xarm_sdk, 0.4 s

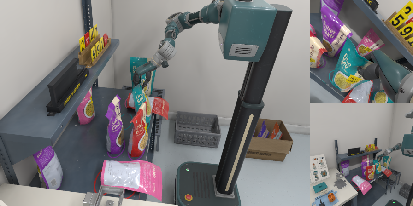R 446 -17 236, 5 1 -100, 98 17 5, 0, tips 19 48 121, 22 64 128, 4 62 126, -12 66 121, -27 83 109. Base. Camera 317 1054 850, 5 -83 -55, -99 -9 5
arm.set_servo_cartesian([445.7, -16.5, 236.3, 177.1, -0.2, 100.0])
arm.set_gripper_position(3)
arm.move_thumb(18.9, 47.9, 120.9)
arm.move_index(21.7, 64.2, 127.7)
arm.move_middle(3.6, 62.3, 126.2)
arm.move_ring(-12.4, 65.6, 121.5)
arm.move_little(-27.4, 82.5, 109.4)
base.move(0.0, 0.0, 0.0)

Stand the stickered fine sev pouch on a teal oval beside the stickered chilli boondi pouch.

arm.set_servo_cartesian([436.2, -15.2, 233.0, 177.3, -0.2, 100.1])
arm.set_gripper_position(2)
arm.move_thumb(18.8, 58.3, 116.6)
arm.move_index(21.0, 54.4, 125.1)
arm.move_middle(3.9, 60.0, 125.4)
arm.move_ring(-12.4, 65.5, 121.5)
arm.move_little(-27.3, 82.7, 109.4)
base.move(0.0, 0.2, 0.0)
